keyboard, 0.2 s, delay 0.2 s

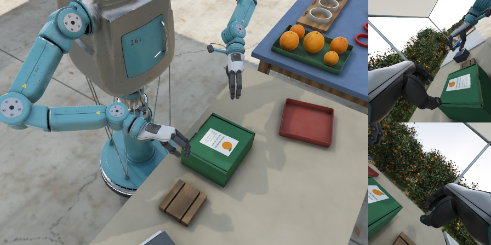R -3 832 604, 58 77 -26, 70 -63 -33, 22, tips 15 28 125, 24 65 125, 6 65 125. L 175 815 849, 2 85 -53, -4 53 85, 47, tips 15 -16 125, 24 -78 126, 7 -77 125. Base. Camera 1812, 0 75 66, 100 -1 0

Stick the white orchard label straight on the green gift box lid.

esc
